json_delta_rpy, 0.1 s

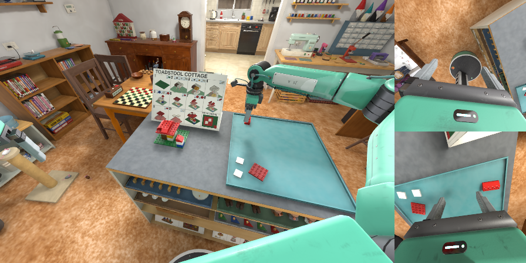R 645 -385 135, 0 0 -100, 87 -49 0, 78. L 416 379 265, -1 0 -100, 39 -92 0, 110. Base. Camera 135 -18 560, 71 -16 -68, -22 -98 0

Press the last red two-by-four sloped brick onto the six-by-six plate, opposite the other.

{"right": {"position": {"x": 10.8, "y": -15.2, "z": -10.3}, "rotation": {"roll": 0.1, "pitch": 0.1, "yaw": -0.4}}}
